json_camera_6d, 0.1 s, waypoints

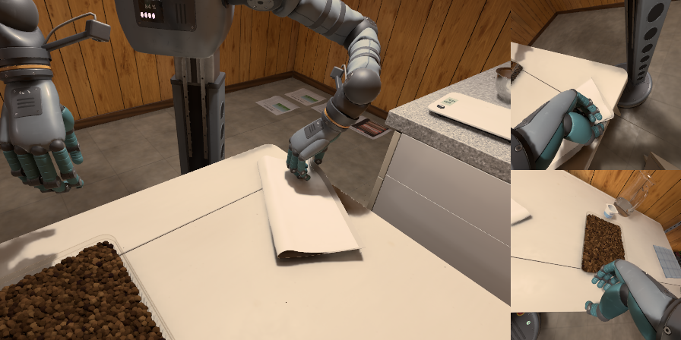R -279 -2 486, -2 65 76, 24 74 -63, 36, tips 15 22 124, 21 73 125, 4 72 125, -12 73 122, -28 75 109. L 124 -10 719, 19 67 72, 98 -18 -9, 8, tips 16 -36 124, 21 -57 124, 5 -61 123, -12 -62 121, -28 -59 109. Camera 1192, 6 -80 -60
{"right": {"position": [-0.279, -0.002, 0.486], "rotation": [0.969, -0.170, 0.177, 0.245, 0.739, -0.628], "gripper": 0.036, "thumb": [0.015, 0.022, 0.124], "index": [0.021, 0.073, 0.125], "middle": [0.004, 0.072, 0.125], "ring": [-0.012, 0.073, 0.122], "little": [-0.028, 0.075, 0.109]}, "left": {"position": [0.124, -0.010, 0.719], "rotation": [-0.074, -0.719, 0.691, 0.979, -0.184, -0.087], "gripper": 0.008, "thumb": [0.016, -0.036, 0.124], "index": [0.021, -0.057, 0.124], "middle": [0.005, -0.061, 0.123], "ring": [-0.012, -0.062, 0.121], "little": [-0.028, -0.059, 0.109]}}

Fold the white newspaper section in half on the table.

{"right": {"position": [-0.279, -0.001, 0.486], "rotation": [0.967, -0.171, 0.187, 0.252, 0.733, -0.632], "gripper": 0.035, "thumb": [0.015, 0.022, 0.124], "index": [0.021, 0.072, 0.125], "middle": [0.004, 0.072, 0.125], "ring": [-0.013, 0.073, 0.122], "little": [-0.028, 0.075, 0.109]}, "left": {"position": [0.126, -0.009, 0.721], "rotation": [-0.068, -0.723, 0.687, 0.980, -0.179, -0.091], "gripper": 0.010, "thumb": [0.016, -0.035, 0.124], "index": [0.021, -0.061, 0.125], "middle": [0.004, -0.064, 0.125], "ring": [-0.013, -0.065, 0.122], "little": [-0.028, -0.061, 0.110]}}
